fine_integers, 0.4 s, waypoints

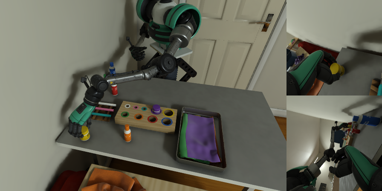R 215 53 165, -39 78 48, 85 51 -14, 18, tips 15 30 125, 21 63 125, 4 63 125, -13 63 121, -28 66 110. L 692 450 52, 0 0 -100, -96 -29 0, 34, tips 15 -23 124, 21 -72 125, 4 -73 125, -13 -67 122, -28 -69 110. Base. Camera 685 1017 630, -35 -71 -61, -90 43 1
21535,5346,16549,-6529,-8933,-8525,1800,1500,3013,12463,2086,6341,12505,421,6285,12524,-1263,6326,12130,-2760,6586,10950,69150,44966,5160,25179,-18778,-52,3424,1528,-2315,12404,2140,-7181,12549,374,-7296,12535,-1271,-6659,12181,-2774,-6920,10967,0,0,0

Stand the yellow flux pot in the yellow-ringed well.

21524,5337,16540,-6529,-8933,-8524,1799,1499,3023,12462,2132,6378,12507,420,6276,12524,-1261,6268,12132,-2803,6513,10946,68391,45046,7910,25174,-18773,-59,1978,1616,-3844,12081,2060,-6250,12355,415,-6678,12425,-1273,-6720,12182,-2767,-6903,10966,3,-3,1
